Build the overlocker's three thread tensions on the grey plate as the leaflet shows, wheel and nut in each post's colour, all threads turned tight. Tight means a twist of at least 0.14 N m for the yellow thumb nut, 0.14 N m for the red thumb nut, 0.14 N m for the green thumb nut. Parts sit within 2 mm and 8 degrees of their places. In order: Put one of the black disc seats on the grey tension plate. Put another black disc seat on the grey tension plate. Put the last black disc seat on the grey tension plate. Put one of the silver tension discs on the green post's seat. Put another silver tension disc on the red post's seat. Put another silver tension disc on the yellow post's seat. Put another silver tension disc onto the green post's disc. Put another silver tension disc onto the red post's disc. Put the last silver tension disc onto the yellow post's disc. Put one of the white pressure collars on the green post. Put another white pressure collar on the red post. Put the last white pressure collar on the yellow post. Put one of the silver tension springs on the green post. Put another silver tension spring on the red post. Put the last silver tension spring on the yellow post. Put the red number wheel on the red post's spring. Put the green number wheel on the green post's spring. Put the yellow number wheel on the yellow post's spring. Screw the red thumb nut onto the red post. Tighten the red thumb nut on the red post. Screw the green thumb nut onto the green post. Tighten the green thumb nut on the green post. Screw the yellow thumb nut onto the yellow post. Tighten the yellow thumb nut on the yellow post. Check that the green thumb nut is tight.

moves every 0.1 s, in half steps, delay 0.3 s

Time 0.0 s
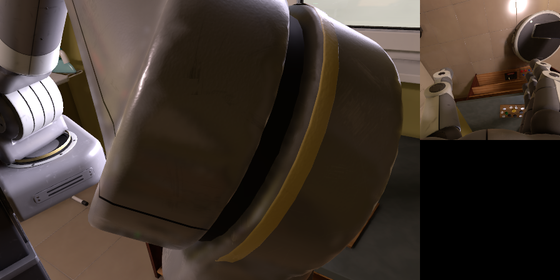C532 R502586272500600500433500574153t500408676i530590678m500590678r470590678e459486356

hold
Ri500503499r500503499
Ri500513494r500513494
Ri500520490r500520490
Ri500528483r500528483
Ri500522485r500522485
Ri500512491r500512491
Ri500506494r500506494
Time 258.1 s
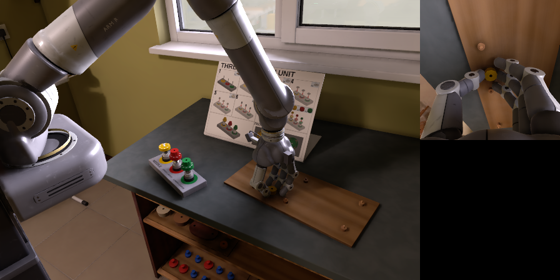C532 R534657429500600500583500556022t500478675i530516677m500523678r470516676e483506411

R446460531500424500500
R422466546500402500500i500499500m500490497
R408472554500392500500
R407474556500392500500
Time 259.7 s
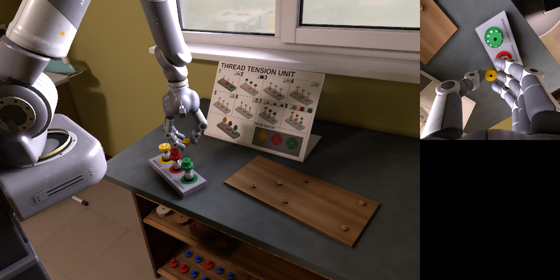C532 R469632468500600500402501481021t500478675i530515677m500523678r470516676e460482412

R449524529500416503500
R480536513501440502500
R495526504501468502500
hold
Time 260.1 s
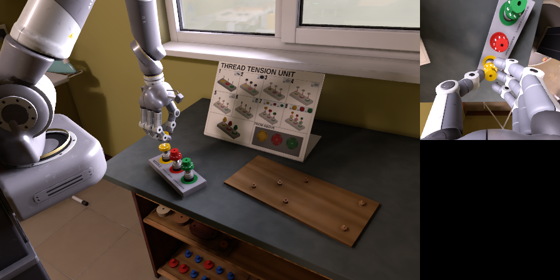C532 R451631479500600500446500416021t500478675i530515677m500523678r470516676e460484417

hold
hold
R500504500
R497506500
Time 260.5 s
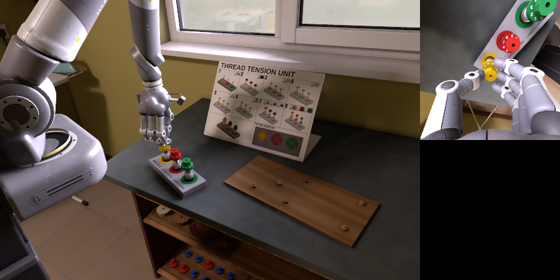C532 R449635480500600500464500407021t500478675i530515677m500523678r470516676e464489420

R497508500t500505499m500489497r500499500
R500508500
R502508499
R502508499
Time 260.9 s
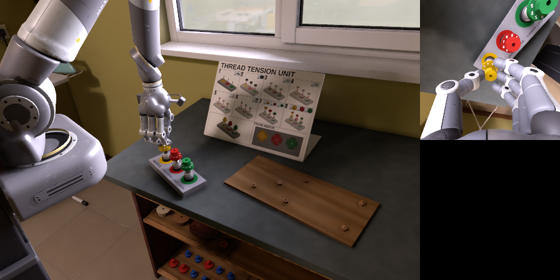C532 R449636480500600500464500407021t500478675i530515677m500523678r470516676e464489421

R500508500
R500508500500506500500
R500504500500544500500m500491497e470486520
R500502500500586500500t500505499m500492498r500501501
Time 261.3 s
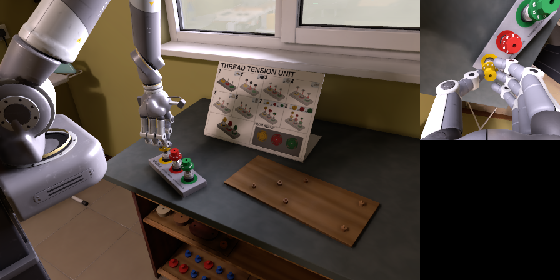C532 R449638480500600500464500407021t500477675i530515677m500522678r470515676e465490422

R500502500499604498500i500501501
R502502499500608500500
R502502499500610500500t500505499i500501500m500493498
R500504500500612500500t500504499
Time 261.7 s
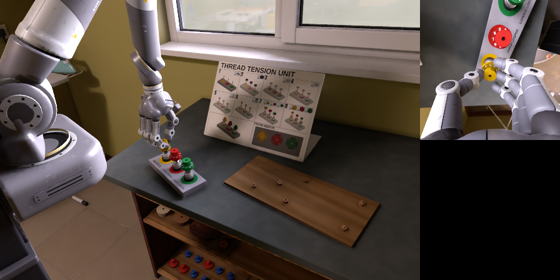C532 R449639480500600500428500430021t500477676i530515677m500521678r470516677e460488425

R502504499500614500500t500503499i500501500m500494498r500501500
R500502497500616500500
R499502498500618500500
R499502498500620500500m500493498
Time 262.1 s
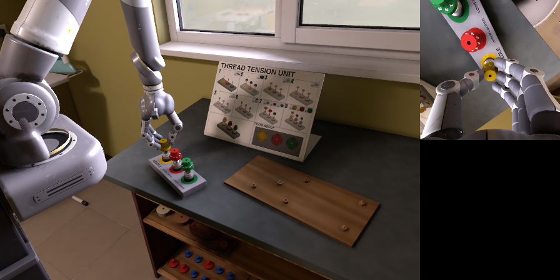C532 R449639480500600500400500506022t500477676i530516677m500522678r470516677e453485429

R500502497500618500500t500505499
R499502498498618501500i500499500r500499500
R499502498498620501500
R499502498500618500500t500505498m500493498
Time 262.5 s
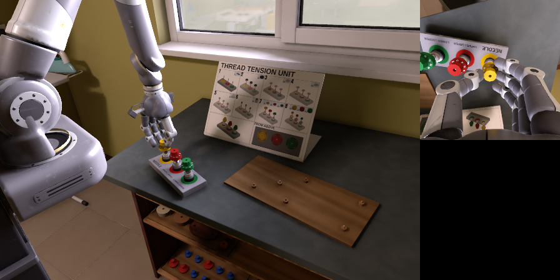C532 R449639480500600501442500581022t500477676i530517677m500522678r470517677e445482433

R499502498500618500500m500494499
R499502498500620500500t500504499i500501500
R498502501500618500500t500503499r500501500
R498502501500618500500m500493498
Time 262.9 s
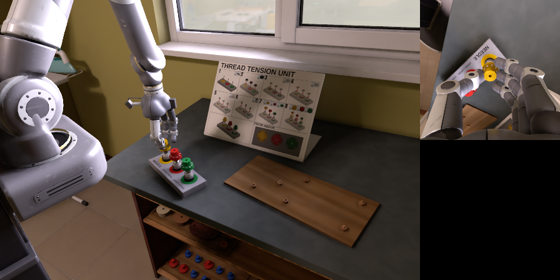C532 R449639480500600500526500596022t500477676i530516677m500522678r470516677e437481437

R498502501500620500500
R498502501500618500500t500504499m500493498
R498502501500618500500t500505499i500499500r500499500
R498502501498618501500m500492498
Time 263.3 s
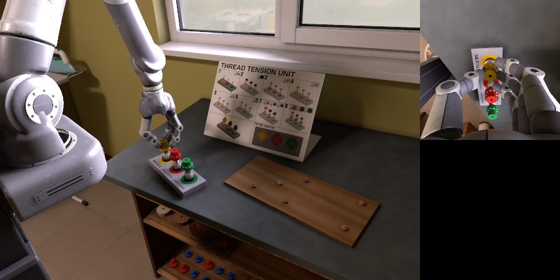C532 R449639480500600500592500539022t500477676i530517677m500522678r470517677e429481441

R498502501498618501500
R500502500499618498500m500493499
R500502500499618498500t500504499
R500502500500620500500i500501500m500494499r500501500
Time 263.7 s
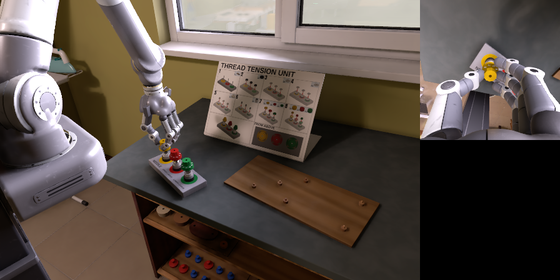C532 R449639480499600500589500453022t500477676i530517677m500522678r470516677e421482445

R501502502500620500500t500503499
R500502500500618500500t500502499i500502500m500495498
R500502500499618498500r500501500
R501502502499620498500
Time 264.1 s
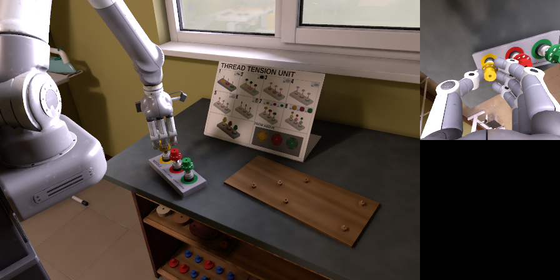C532 R449639480499600500519500402022t500477676i530517677m500522678r470517677e411484450

R501502502502596499500t500502500m500498500
R500500500502552499500t500500501i500499500m500500501
R502500499500522500500t500498500i500501500m500501500r500501500
Rt500497500i500503500m500502500r500503500
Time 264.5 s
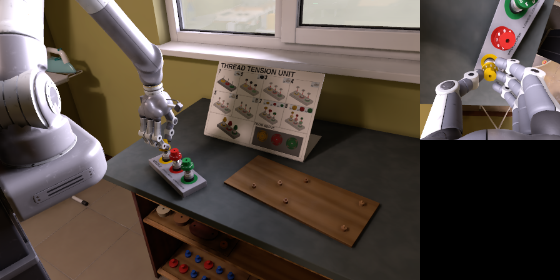C532 R449639480500600500437500422023t500476676i530518677m500522678r470518677e400488455

R500500500t500496499i500504500m500504499r500504500
Rt500495499i500507500m500505499r500507500
Rt500497500m500503500r500506501
Ri500505501r500505501
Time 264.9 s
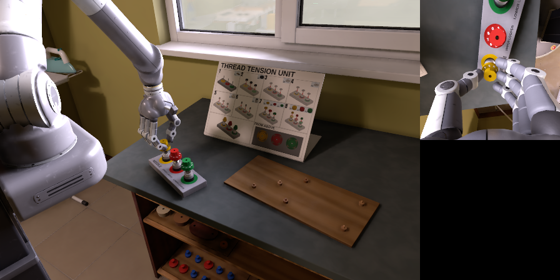C532 R449639480500600500425500433027t500474676i530520677m500524679r470519677e396490457

R500500500500474500500
R500498500500428500500r500502500
R500498500500396500500
R502498499500388500500
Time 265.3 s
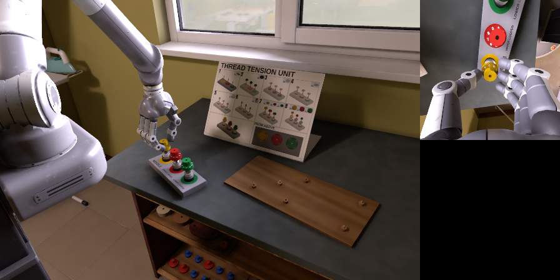C532 R449639480500600500427500432034t500471676i530526678m500528678r470525678e396490457

R500498500500386500500
R500500500500386500500
R500500500500386500500
R500500500500386500500
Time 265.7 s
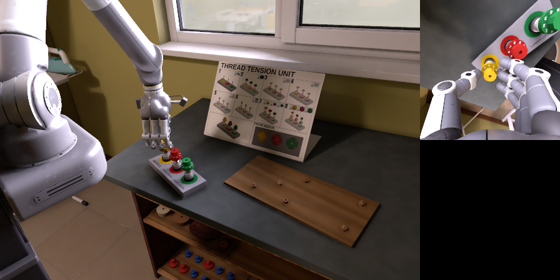C532 R449639480500600500495500400034t500470676i530527678m500528678r470527678e405486453

R500500500498386501500
R499500498498388501500
R500498500501388502500
R500498500501386502500
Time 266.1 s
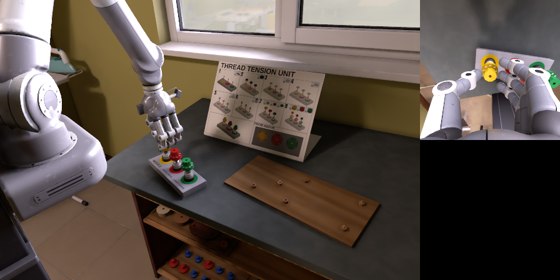C532 R449639480501600500574499432034t500470676i530527678m500528678r470527678e414483448

R502500499500388500500
R500502500500388500500
R500500500498388501500
R502500499498388501500
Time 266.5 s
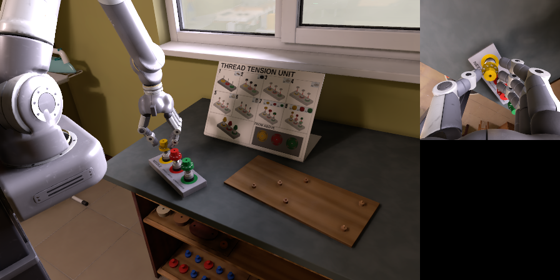C532 R449639480500600500599500513034t500470676i530527678m500528678r470527678e423481444

R500500500500388500500
R500500500501388502500
R500500500500386500500
R502500499500386500500
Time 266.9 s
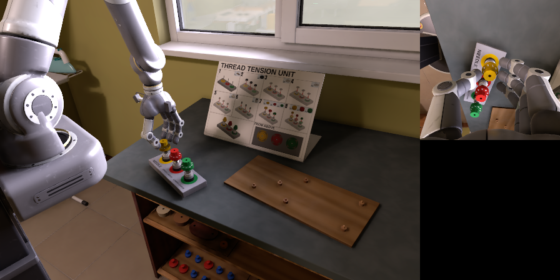C532 R449639480500600500555500584034t500470676i530527678m500528678r470527678e431481440

R499500498500388500500
R500500500500388500500
R500500500498386501500
R500500500498388501500
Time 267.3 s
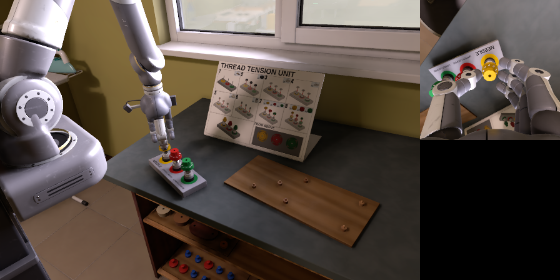C532 R449639480500600500471500596034t500470676i530527678m500528678r470527678e439481436

R500500500500388500500
R500500500500386500500
R500500500500388500500
R500500500501392502500
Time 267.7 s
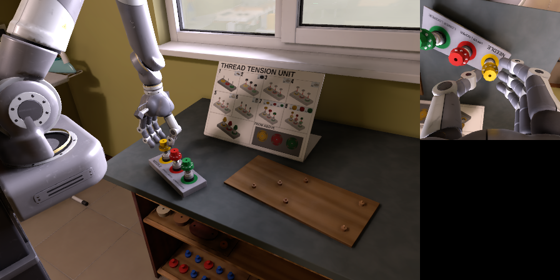C532 R449639480500600500408500540034t500470676i530527678m500528678r470527678e447483432

R499502498500392500500
R500500500500392500500
R500500500500392500500t500506500i500495500m500494500r500495500
R502502499500392500500e549526475
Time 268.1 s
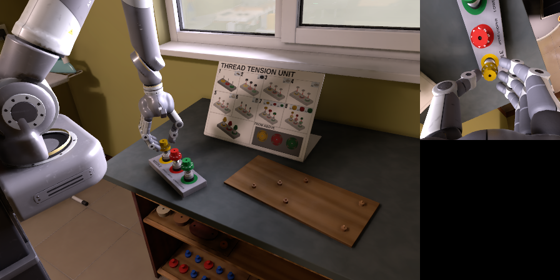C532 R449639480500600500410500457034t500470676i530527678m500528678r470527678e455485428

R500502500500406500500t500506500i500495500m500494500r500495500e566540465
R501500502500448500500t500501500i500499500m500499500r500499500
R501500502500484500500t500504498i500499499m500497498r500499499
Rt500507497i500498499m500495498r500498499
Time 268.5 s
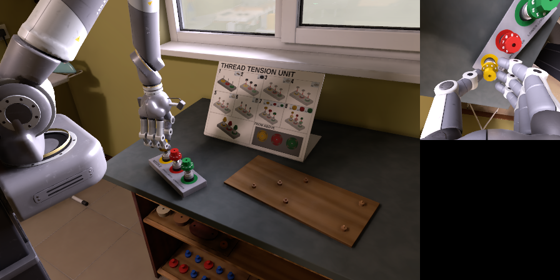C532 R449639480500600500470500405026t500474676i530523678m500523679r470523678e463489424

Rt500509497i500496499m500494498r500497499
R500500500500516500500i500497499e491492504
R499500498500556500500i500497499m500492498r500497499e455472524
R499498498500590500500t500508498e442464529
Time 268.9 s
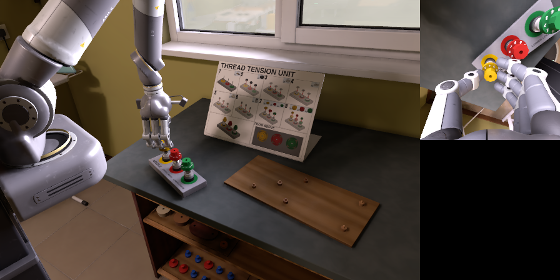C532 R449639480500600500484500401024t500477675i530521677m500524678r470521677e468493421

R499498498500606500500
R502500499500608500500i500499500
R499500498500608500500i500499500m500491498r500499500
R499498498500610500500
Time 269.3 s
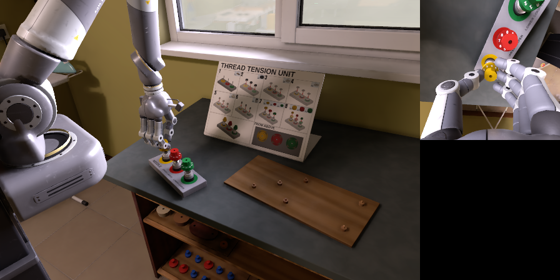C532 R450639480500600500440500420023t500478675i530518676m500523678r470518676e461489425

R499500498500614500500i500499500r500499500
R499500498500616500500
R497500500500616500500
R497500500500618500500
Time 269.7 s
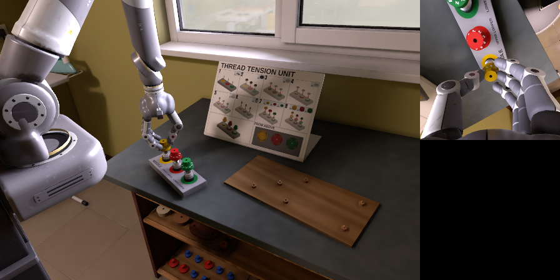C532 R450639480500600500400500491022t500478676i530517676m500523679r470518676e454485428

R498500501500618500500
R498500501500618500500t500507498
R498500501500616500500
R498500501500616500500t500506498m500492498r500500501
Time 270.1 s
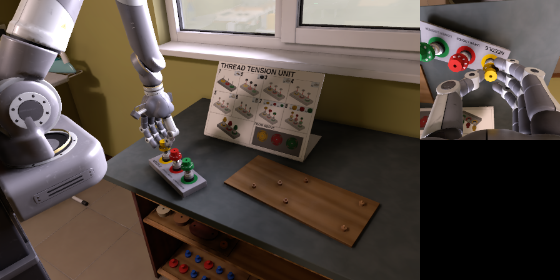C532 R450639479500600500431500572022t500478676i530516676m500523679r470517676e446483433

R498500501500618500500i500501501
R498500501500618500500
R498500501500616500500t500506498m500493498r500501500
R500500500500616500500t500505498m500494498
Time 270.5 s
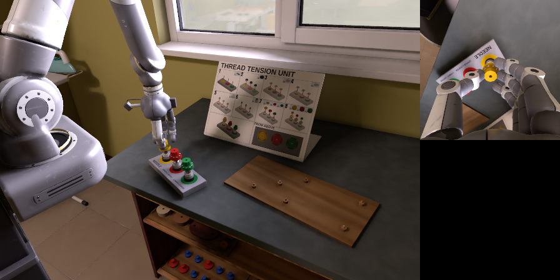C532 R449639479500600500513500599022t500477676i530516676m500523679r470517677e438481437

R501500502500616500500t500504499i500501500
R501500502500618500500
R500500500500618500500m500493498
R500500500500618500500t500505498
